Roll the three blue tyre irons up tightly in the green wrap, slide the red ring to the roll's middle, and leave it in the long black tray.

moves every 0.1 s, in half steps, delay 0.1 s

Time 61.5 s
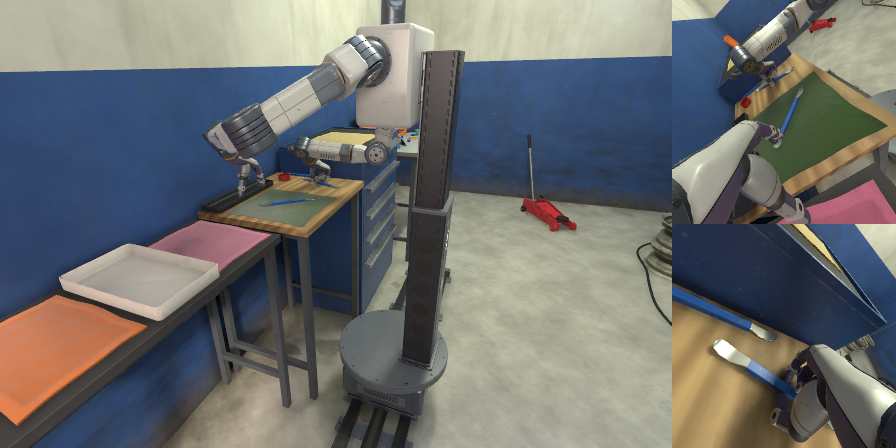C524 R481628647500600500567500574008t518531606i518562608m506545564r489542558l478541552e544582606 L428595539500600500460500408096t515512623i523394624m506394625r490460566l479461560e455533449

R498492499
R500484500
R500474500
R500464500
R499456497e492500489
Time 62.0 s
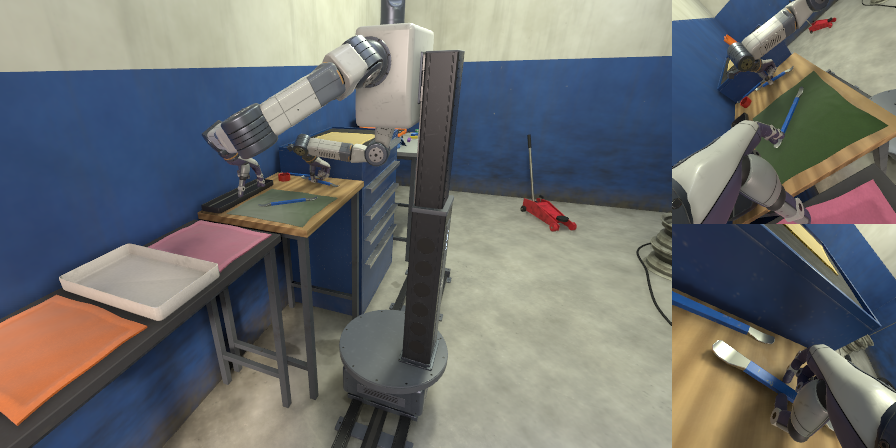C524 R481622647500600500567500574000t518538603i520554604m506545563r490543557l478542552e543582606 L428595540500600500460500408096t515512623i523394624m506394625r490460566l479461560e455533449

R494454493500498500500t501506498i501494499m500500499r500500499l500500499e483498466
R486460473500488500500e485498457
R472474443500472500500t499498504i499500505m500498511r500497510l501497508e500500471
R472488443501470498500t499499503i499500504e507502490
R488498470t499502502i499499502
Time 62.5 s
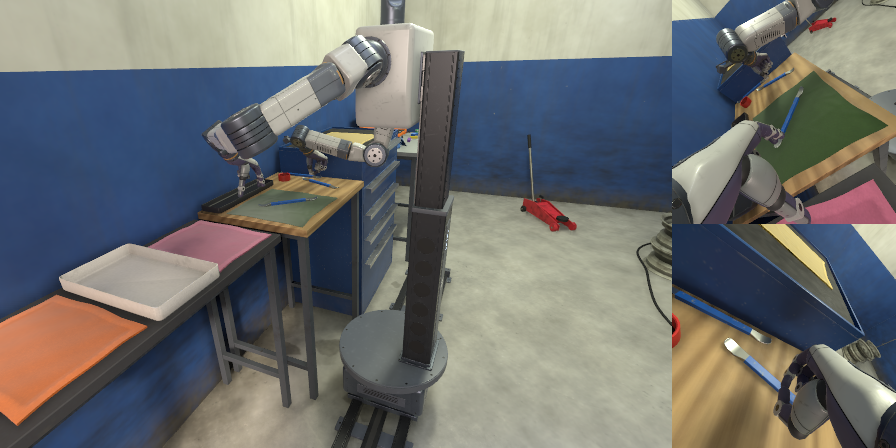C524 R476615638500600500555500583000t518538606i519553608m506543571r490540564l479539557e542582599 L428595539500600500460500408096t515512623i523394624m506394625r490460566l479461560e455533449

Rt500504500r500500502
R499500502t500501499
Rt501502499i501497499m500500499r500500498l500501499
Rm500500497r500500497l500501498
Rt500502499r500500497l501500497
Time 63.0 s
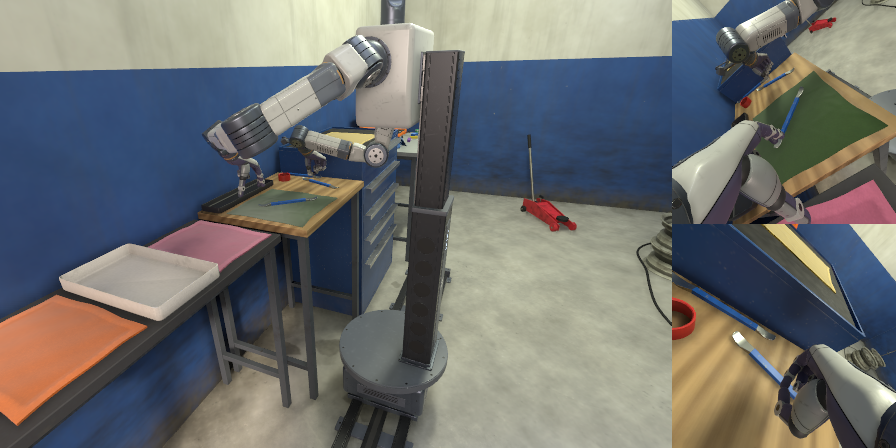C524 R476614637501600500554500584000t518540606i520552608m507543572r490540564l478539558e542582599 L428595540500600500460500408096t515512623i523394624m506394625r490460566l479461560e455533449

R505504509500506500500t500501499i500499499l501500499
R512512526500516500500t500496500i499505500m500500501r500500501
R519518540500526500500t500490501i498513500m500500503r500500502l500500502
R521522545500528500500t500488501i498515500m500500502r500500502
R516518536500524500500t500490502m500500502r500500502l500500502
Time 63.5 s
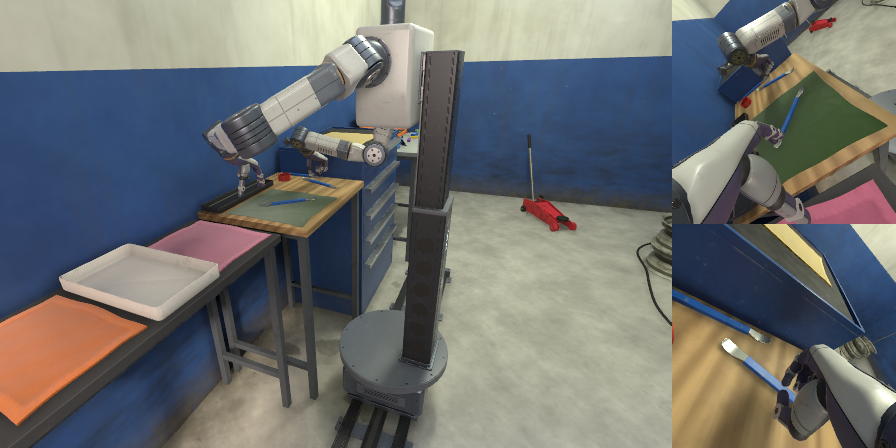C524 R480618645500600500568500573010t517530607i518565608m507543573r490540565l479539559e540581600 L428595540500600500460500408096t515512623i523394624m506394625r490460566l479461560e455533449

R509508519t500495501
Rt500498499
hold
hold
R501518498e508502511
R503534499e515504520
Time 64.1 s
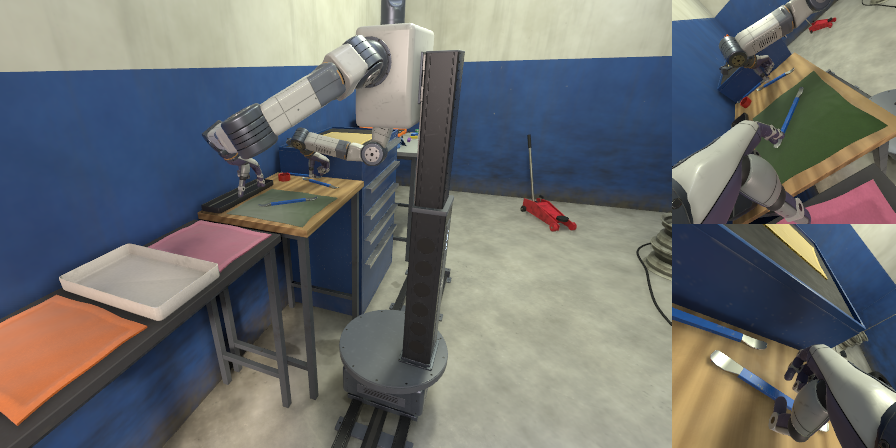C524 R480619647500600500570500571014t518526606i517567608m507543574r490540566l479539559e540581602 L428595539500600500460500408096t515512623i523394624m506394625r490460566l479461560e455533449

R503534499e515502520
R500528500e510502516
R500524500e507500514
R500522500e506500511
R500512500e504500506
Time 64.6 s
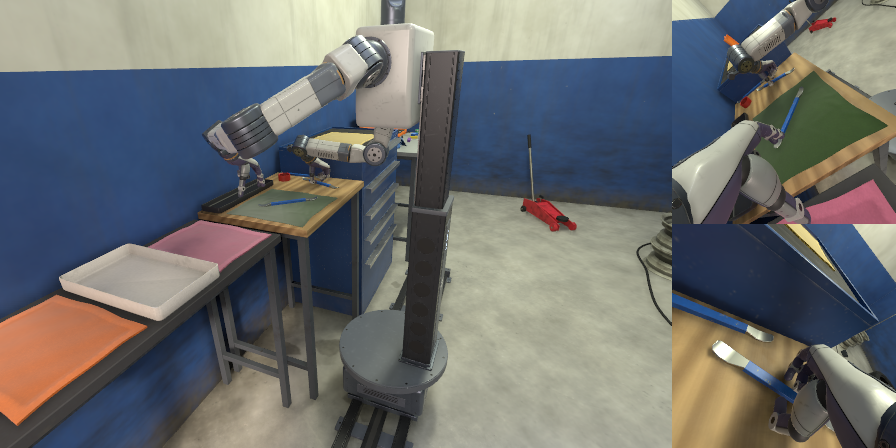C524 R480628646500600500570500571014t518526606i517567608m507543574r490540566l479539559e542582606 L428595540500600500460500408096t515512623i523394624m506394625r490460566l479461560e455533449

hold
R500502500
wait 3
Rt500505500i500496501
hold
Ri500495500
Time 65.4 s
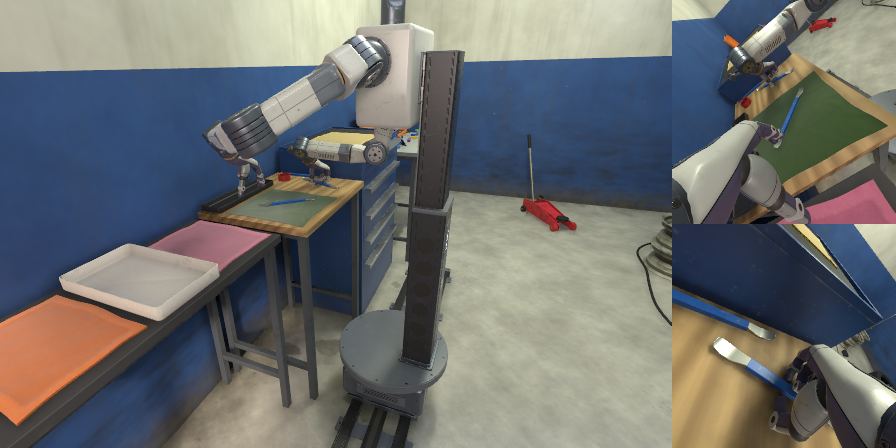C524 R481628646500600500570500571009t518530606i518565608m507543574r490540566l479539559e543582606 L428595540500600500460500408096t515512623i523394624m506394625r490460566l479461560e455533449

R498504499t500502500i501495500
Rt500499500i500499500
Rt500501499i501497499m500500499r500500499l500500499
R498504499m500500498r500500498l500500498
Rt500503499i500496499m500500497r500500497l500500497
Rm500500497
Ri500495499r500501498
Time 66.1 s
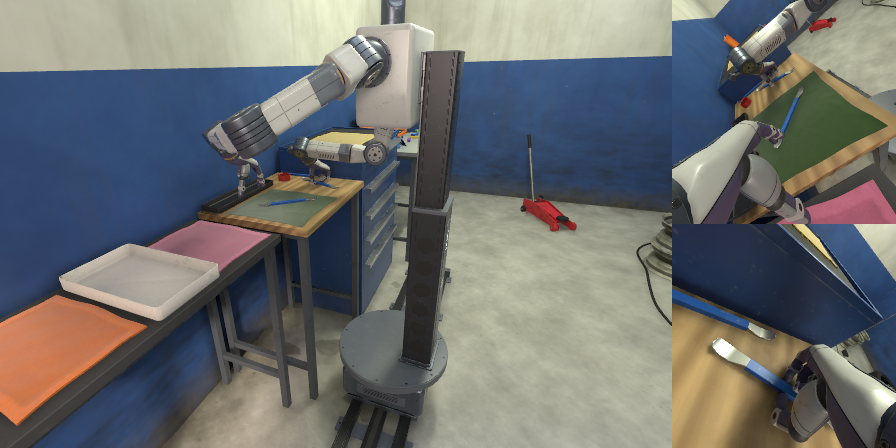C524 R481628646500600500570500571008t517531606i518563607m507543571r490540563l478539557e542582606 L428595539500600500460500408096t515512623i523394624m506394625r490460566l479461560e455533449

Rt501504499m500501498r500501498l500501499
Rt501505498i501494498m500501498r500501498l500501498
hold
Rt501506497i501492497m500500497r500501498l501500498
hold
Rt501507497i502491497m500500497r500501498l500501498
hold
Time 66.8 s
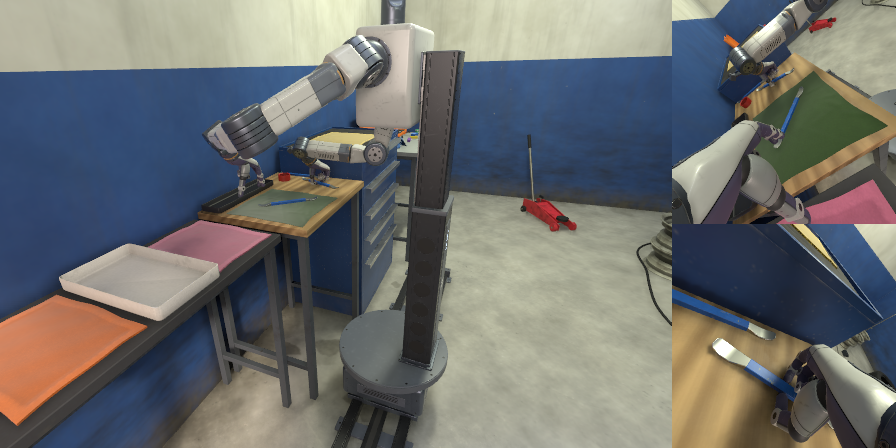C524 R481628646500600500570500571008t518531606i518563608m507544566r490542559l478541553e542582606 L428595539500600500460500408096t515512623i523394624m506394625r490460566l479461560e455533449

Rt501509496i502490496m500501498r500501498
R498502499
R498500499
R498494499i501489495m500500499r499500498l500500499
R500486500
R499480502
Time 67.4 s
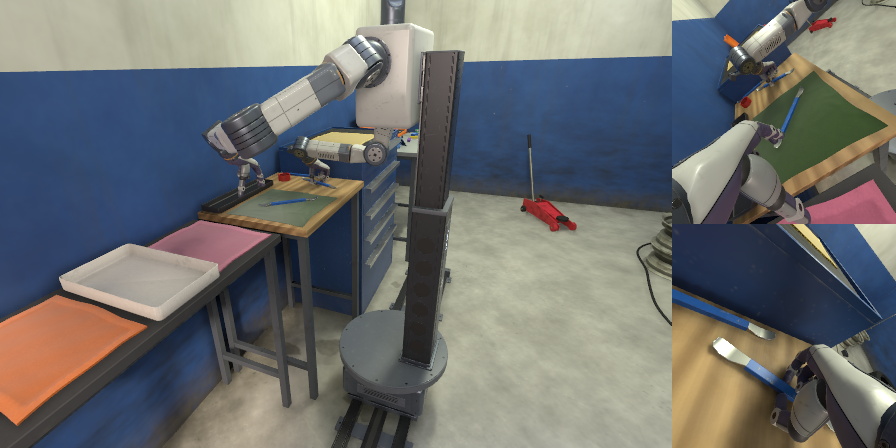C524 R480627646500600500570500571008t518531607i518562608m507545564r490543557l478541552e543582606 L428595540500600500460500408096t515512623i523394624m506394625r490460566l479461560e455533449

R499476502
R500468500e494498484
R500458500e487498463
R496456489500496500500e485498453
R488460474500488500500e488498459
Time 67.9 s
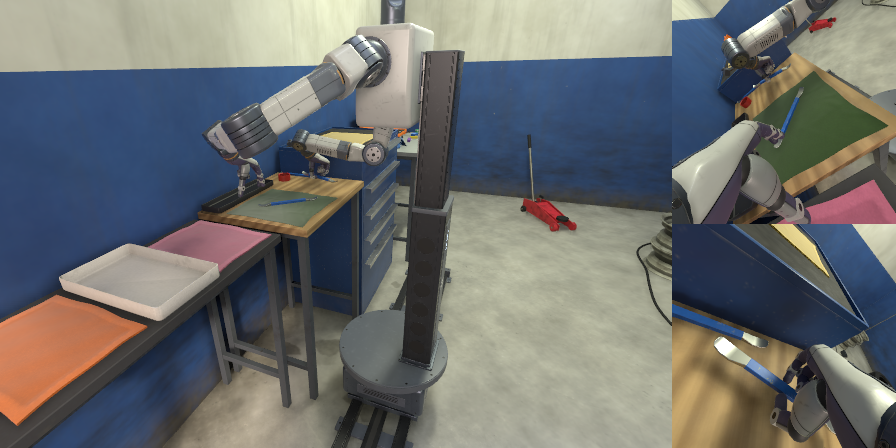C524 R480618646500600500569500572008t518531607i518562608m507545563r489543556l478541551e540581601 L428595540500600500460500408096t515512623i523394624m506394625r490460566l479461560e455533449

R477472454500476500500e500500471
R465484433502464501500e509502486
R459494419500458500500e512504499
R458496412500456500500e508502506
R456494411500454500500e502500514
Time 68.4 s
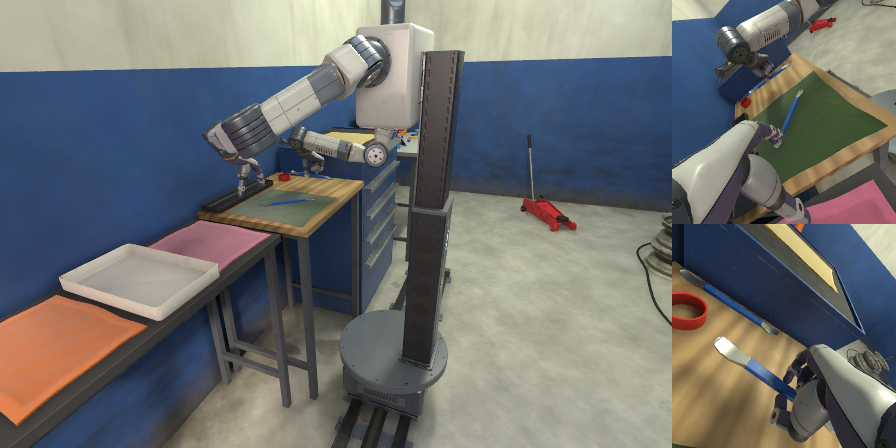C524 R471614628500600500544500590008t518531607i518562608m507545563r489543556l478541551e542582597 L428595540500600500460500408096t515512623i523394624m506394625r490460566l479461560e455533449

R456494411500454500500e495498520
R458496412498456499500e485496526
R458496412498454499500e478492534
R455494413499454502500e469488538
R455494413497456501500e461486530
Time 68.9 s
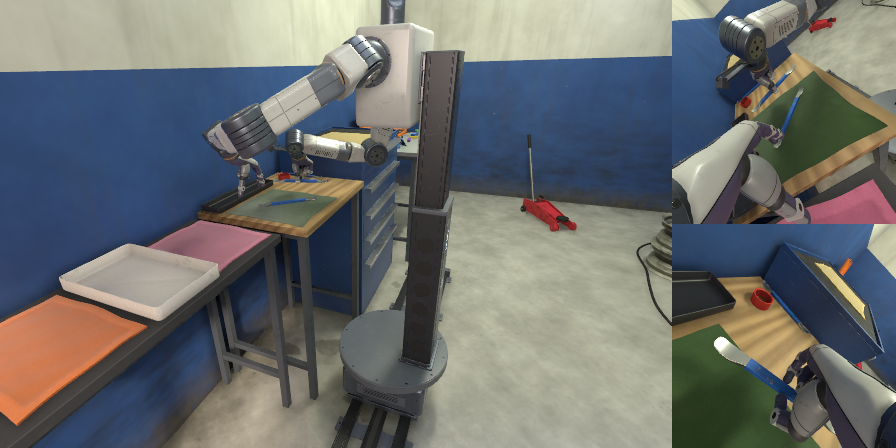C524 R460613605500600501504499600008t518531607i518562608m507545563r489543556l478541551e537580604 L428595540500600500460500408096t515512623i523394624m506394625r490460566l479461560e455533449

R457494413497456501500e458484518
R458496416498454499500e454478518
R464504430498462499500t500510495i502490495m500500499e457476522
R476516453497476501500e469484514
R487528476497488501500e488494503
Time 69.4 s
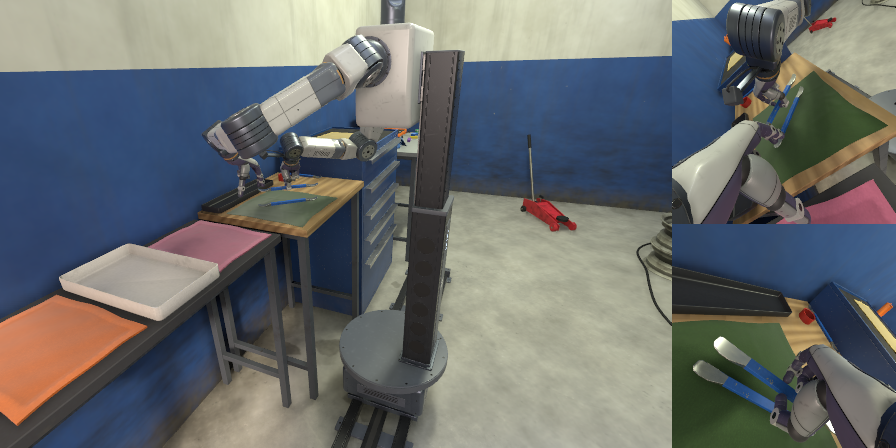C524 R451614586500600500470500595008t518531607i518562608m507545563r489543556l478541551e527575609 L428595539500600500460500408096t515512623i523394624m506394625r490460566l479461560e455533449

R495536491e502502496
R499530497e504504495
R501516498e503502499
hold
hold
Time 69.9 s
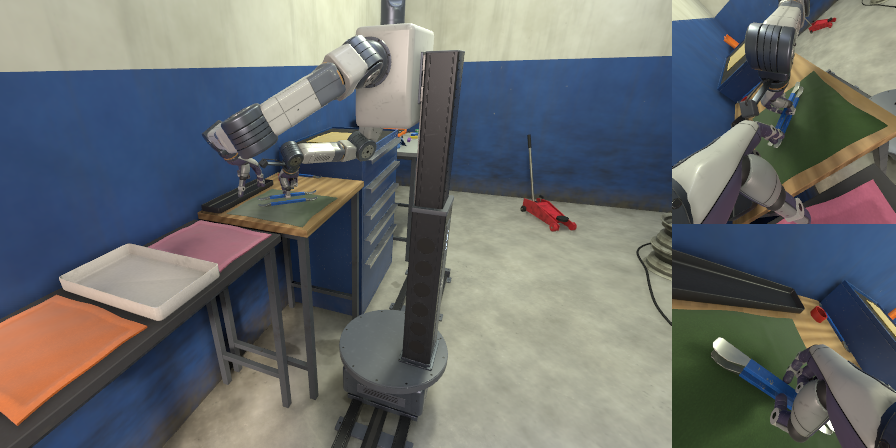C524 R450620585500600500468500595008t518531607i518562608m507545563r489543556l478541551e527576608 L428595540500600500460500408096t515512623i523394624m506394625r490460566l479461560e455533449

hold
R500506500
R500516500e495496506
R500516500e492494512
R499510502e492494512
R500508500e496498505
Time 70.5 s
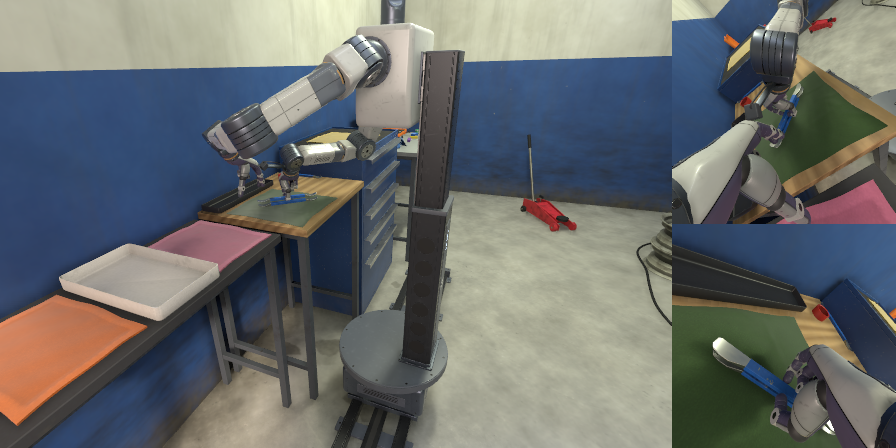C524 R450623585500600500468500595008t518531607i518562608m507545563r489543556l478541551e526575610 L428595540500600500460500408096t515512623i523394624m506394625r490460566l479461560e455533449

R500508500
hold
hold
hold
R500500500t500505498i501495498
Rt500499500i500499500
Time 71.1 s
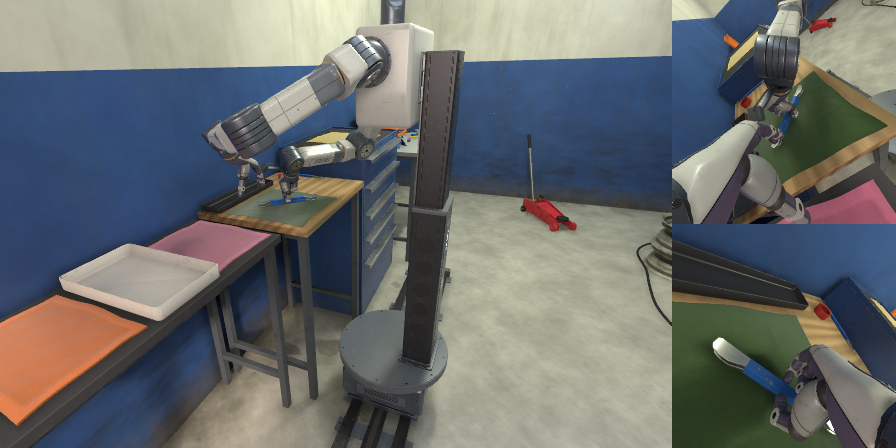C524 R450625585500600500468500595008t518531607i518562608m507545563r489543556l478541551e526575610 L428595540500600500460500408096t515512623i523394624m506394625r490460566l479461560e455533449

Rt500498500i500502500
Rt500495501i499505500
Rt500496500i499505500
Ri500504500m500499505r500499504l501499503
Rm500498507l500499503
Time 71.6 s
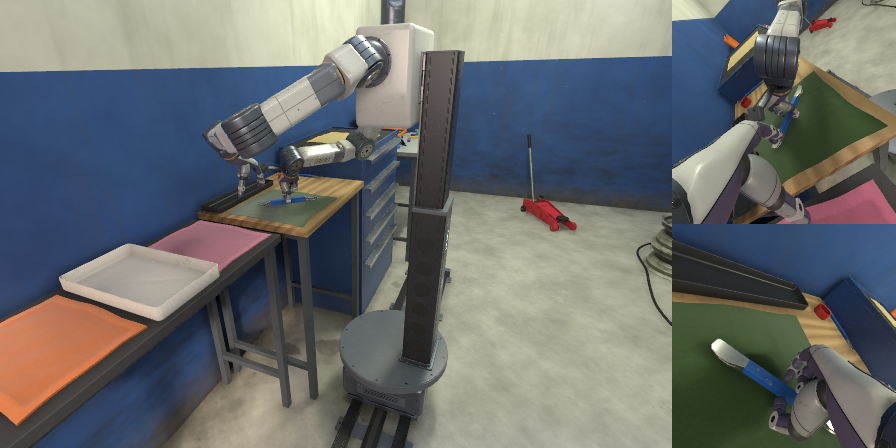C524 R450625585500600500468500595015t518526607i517567608m507545563r489543556l478541551e526575610 L428595540500600500460500408096t515512623i523394624m506394625r490460566l479461560e455533449

Rt499500499i500501499m500499509r501497504
Rr500499505l501498503
Rm500501504r500499505l501498503
Rr500501503l501499503
Rr500500502
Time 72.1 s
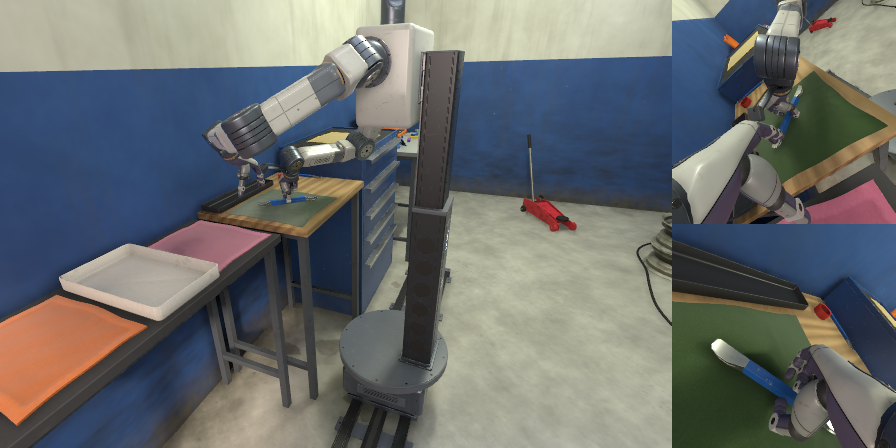C524 R450625585500600500468500595015t517526606i517568607m507544573r490540564l479538557e526575610 L428595540500600500460500408096t515512623i523394624m506394625r490460566l479461560e455533449

R500494500l501500502
R500480500m500500501r500500501
R499462502
R500446500l500501501
R502440510502502501500
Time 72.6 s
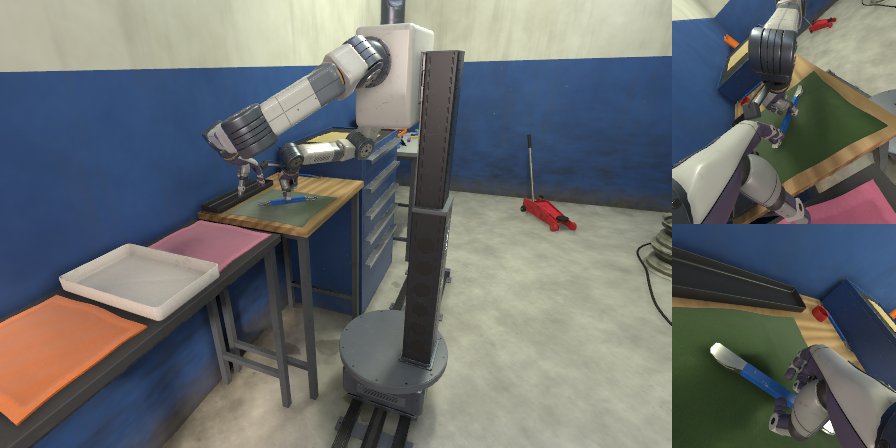C524 R450619585500600500468500595015t517526606i517568607m507544574r490540566l479538559e525574611 L428595540500600500460500408096t515512623i523394624m506394625r490460566l479461560e455533449

R502446528506506501500
R503462555512514499500
R503484583514520498500e506500516
R503500601519524498500e519508507
R506506609521526499500e522510506
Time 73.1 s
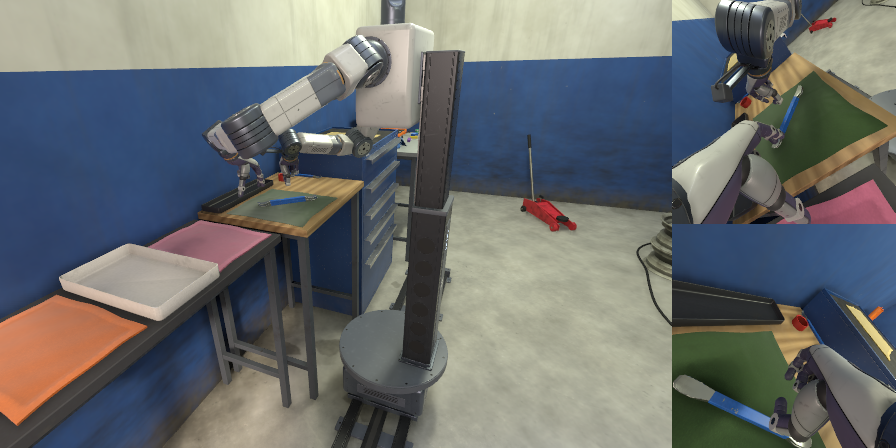C524 R451609602501600510481491598015t517526606i517568607m507544574r490540566l479539560e526574615 L428595540500600500460500408096t515512623i523394624m506394625r490460566l479461560e455533449

R507506607521528499500e514504513
R506506609521528499500e505498522
R505506611522526499500e497492530
R504506610522526499500e494488532
R504506608520526500500e490484531
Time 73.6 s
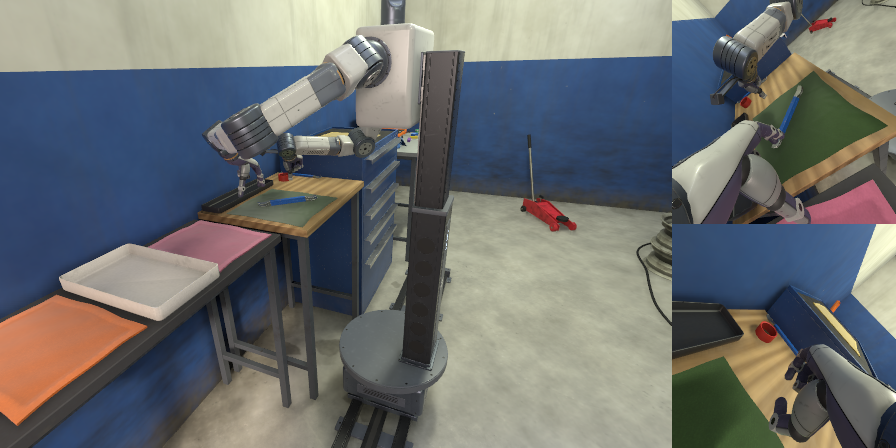C524 R453611631507596527505473596015t517526606i517568607m507544574r490540566l479539560e527573620 L428595540500600500460500408096t515512623i523394624m506394625r490460566l479461560e455533449

R504506610520526500500
R504506608521526499500
R505506611521526499500
R504506610521526499500
R504506610521526499500
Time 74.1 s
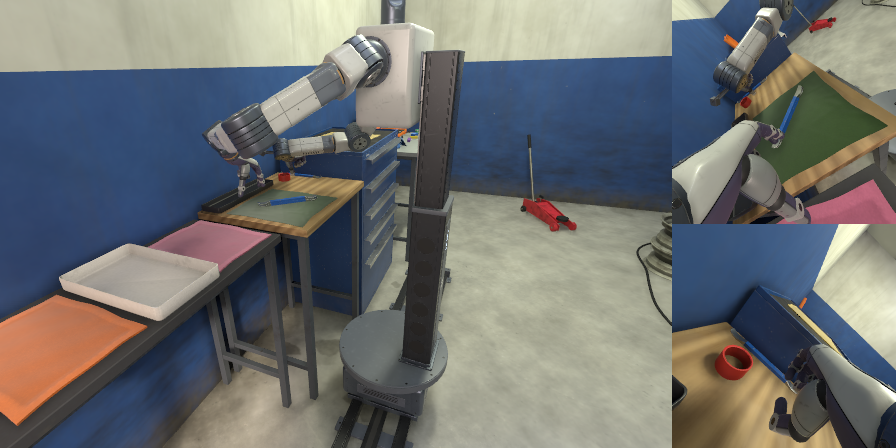C524 R454612657515591540524458587015t517526606i517568607m507544574r490540566l479539560e522568627 L428595540500600500460500408096t515512623i523394624m506394625r490460566l479461560e455533449

R504504586515520501500
R502502538508510502500
R501500507
R499498497
hold
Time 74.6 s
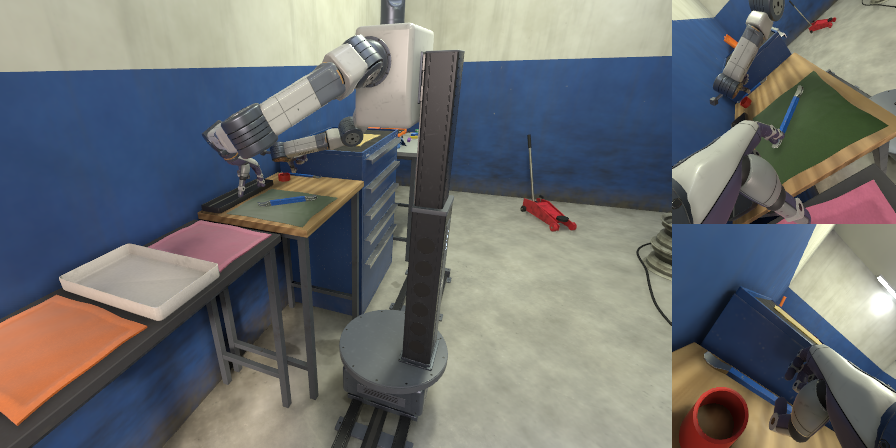C524 R455613671520587546535450580015t517526606i517568607m507544574r490540566l479539560e517564628 L428595540500600500460500408096t515512623i523394624m506394625r490460566l479461560e455533449

Rt504502501i499503502m499500501
Rt525515503i499521509m499499515r500499505l500500501
Rt543533496i500548506m497529545r498509534l500500514
Rt543549482i507561493m498582543r494551554l493521540
Rt522556470i510550481m499601512r493595531l483564536
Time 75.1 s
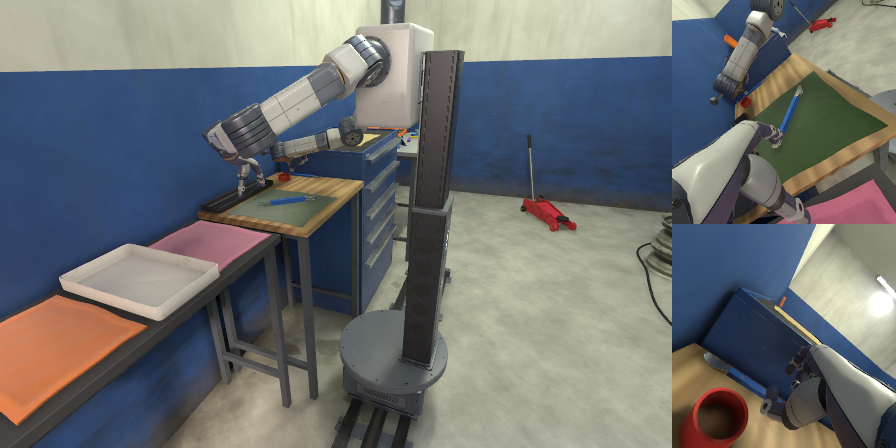C524 R455613671520587546535450580018t552547608i516604617m504556610r490542589l479538569e517565628 L428595540500600500460500408096t515512623i523394624m506394625r490460566l479461560e455533449

Rt496549469i508523487m501574485r494588500l478578510
Rt488529480i504509492r499549482l487556488
Rt493510493i501499502m500508495l497521488
Rt498493506i494478517m499486507r501496502l501503498
Rt495478513i491446528m499439509r502456516l502483510
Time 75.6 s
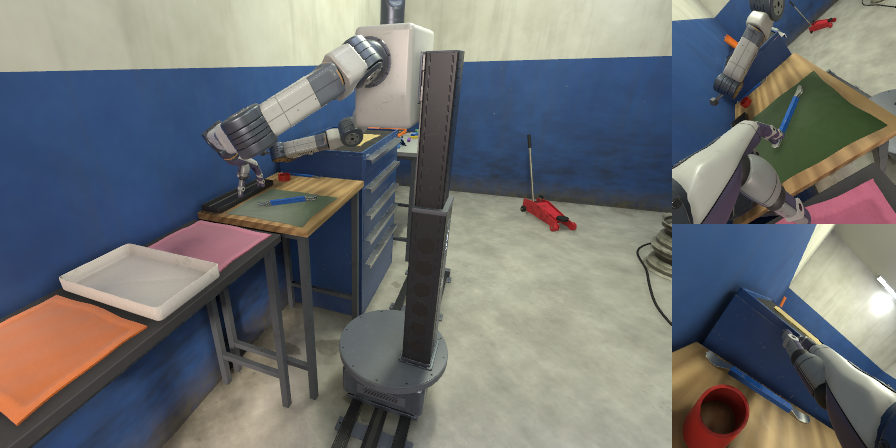C524 R454613671520587546534450579021t560601576i524635606m504638615r483637606l459617591e517564627 L428595539500600500460500408096t515512623i523394624m506394625r490460566l479461560e455533449

Rt483465513i492421521m501408478r505414496l511440508
Rt471457503i497434507m503426454r506415460l517426478
Rt470463494i501462498m502467455r506452447l514446462
Rt480476495i501489498m501494479l509482464
Rt491490496i500497499m500500493
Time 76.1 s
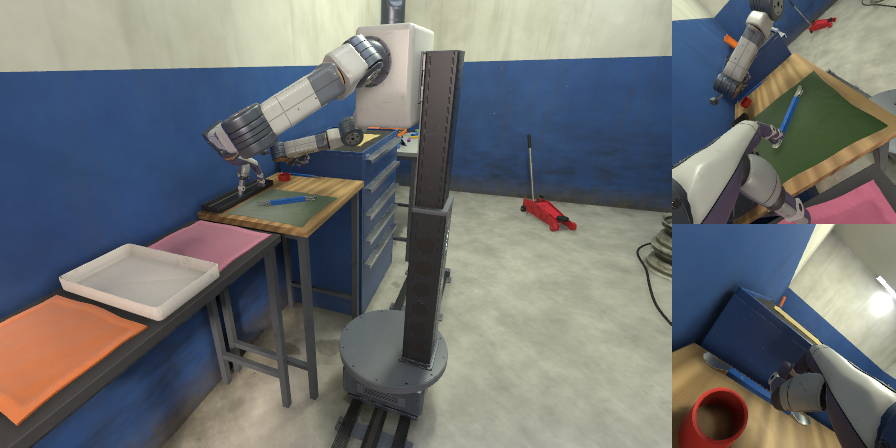C524 R455613671520587546535450580000t526548583i517553626m506543577r490541569l477539566e517565628 L428595539500600500460500408096t515512623i523394624m506394625r490460566l479461560e455533449

Rt498497499i501495498l501500494
R501502512497500501500t498498498
R501508531492500503500i500497499l500500499
R502510547487500505500t498499499i500497499l500500499
R502512552483500508500
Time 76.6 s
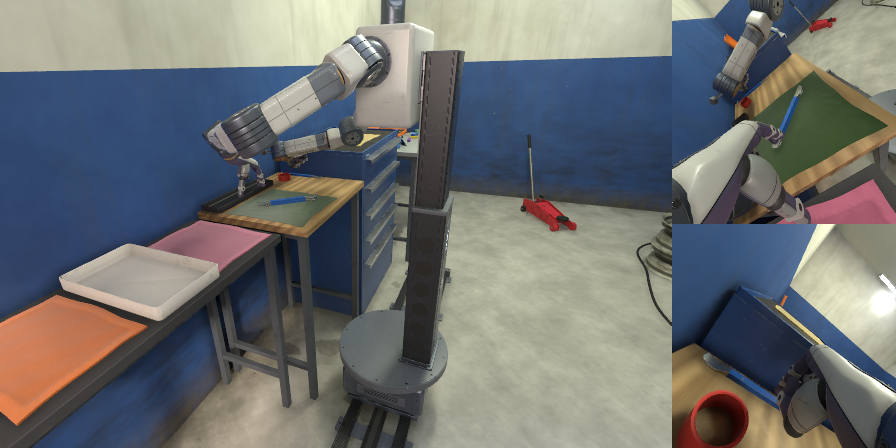C524 R455614675519589543535454581000t522544580i517548624m506544575r491541567l478539560e518564630 L428595539500600500460500408096t515512623i523394624m506394625r490460566l479461560e455533449

R504514544486500507500i500499500
R502518529491500505500
R501522516i500501501
R499524506i500501500
R499524502
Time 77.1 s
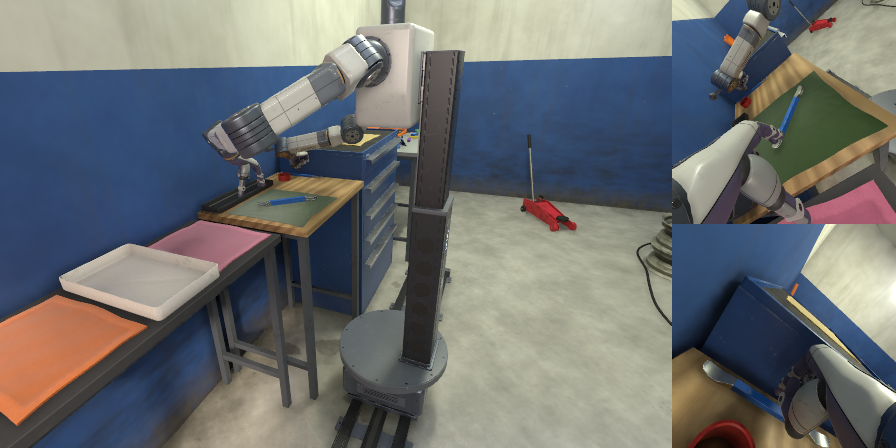C524 R455619683515593535537462585000t521544580i518546624m506544575r491541567l478539560e518563633 L428595540500600500460500408096t515512623i523394624m506394625r490460566l479461560e455533449

R500524500
R500518500
R501510498
R501508498
Ri500501500
